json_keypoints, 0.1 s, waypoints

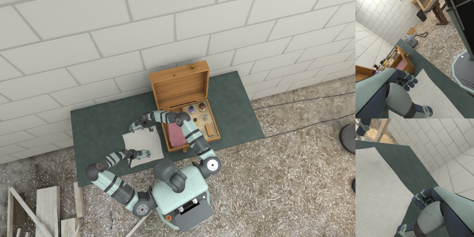R 562 60 923, 1 2 -100, 22 98 2, 55, tips 12 5 104, 17 73 105, 3 73 105, -11 73 102. L 361 107 925, 0 -2 -100, 22 97 -1, 54, tips 12 -6 105, 18 -73 106, 4 -73 106, -10 -73 102. Base. Camera -25 29 2484, 32 -16 -94, -48 -88 -1
{"right": {"points": [560.8, 57.4, 1043.1, 553.8, 23.4, 922.2, 570.0, 96.8, 924.0], "thumb": [12.3, 5.4, 104.4], "index": [17.5, 73.0, 105.5], "middle": [3.3, 73.3, 104.8], "ring": [-10.6, 73.3, 102.1]}, "left": {"points": [360.8, 108.6, 1045.4, 369.0, 143.1, 924.9, 352.5, 70.6, 926.0], "thumb": [12.3, -5.6, 104.7], "index": [17.8, -72.7, 105.7], "middle": [3.7, -72.6, 105.5], "ring": [-10.5, -73.5, 102.1]}, "base": [0.0, 0.0, 0.000]}

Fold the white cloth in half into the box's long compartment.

{"right": {"points": [561.9, 57.1, 1042.9, 555.0, 22.8, 922.1, 571.6, 96.2, 923.8], "thumb": [12.4, 5.1, 104.3], "index": [17.4, 72.4, 105.5], "middle": [3.3, 72.7, 104.8], "ring": [-10.6, 72.9, 102.1]}, "left": {"points": [360.7, 107.2, 1045.1, 369.1, 142.1, 924.7, 351.9, 69.8, 925.5], "thumb": [12.4, -5.4, 104.6], "index": [17.8, -72.9, 105.7], "middle": [3.7, -72.8, 105.5]}, "base": [-0.3, 0.1, -0.001]}
